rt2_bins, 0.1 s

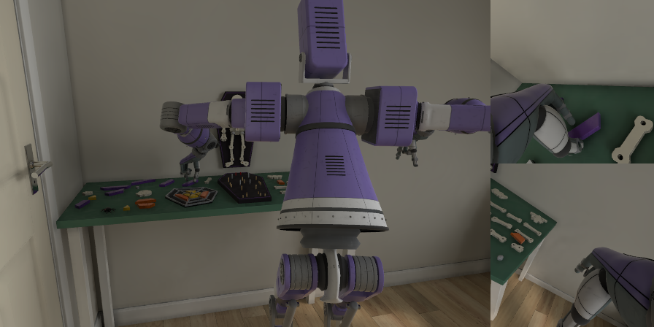R 360 -406 161, 0 0 -100, 98 17 0, 72, tips 15 -12 123, 15 106 124, 6 44 74, -10 40 66. L 485 502 24, 0 0 -100, -44 -90 0, 15, tips 15 -26 125, 15 -68 126, 7 -44 74, -10 -40 66. Base. Camera -942 205 469, 97 3 -25, 4 -100 1

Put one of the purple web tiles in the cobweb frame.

0 128 128 128 128 128 128 65 128 128 128 128 128 128 128 128 128 128 128 128 128 128 126 128 128 128 234 128 126 128 128 131 128 128 128 128 128 128 128 128 128 128
